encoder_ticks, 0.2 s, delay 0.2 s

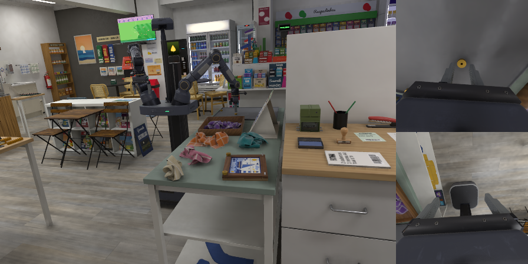R joints -47 35 -18 83 -7 74 34, 445 5 306, 0 0 -100, 0 -100 0, 110. L joints 100 32 -20 99 33 37 -35, -109 587 44, 0 0 -100, 97 25 0, 35. Torso joints 558. Base. Camera 2237 1053 576, -90 -32 -28, -31 95 -8
1519,2451,1845,2989,1966,2889,2430,110,3182,2409,1822,3175,2420,2466,1655,35,558,0,0,2048

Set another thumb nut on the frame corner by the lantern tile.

1519,2451,1845,2989,1966,2889,2430,110,3194,2445,1841,3169,2441,2435,1638,35,558,0,0,2048
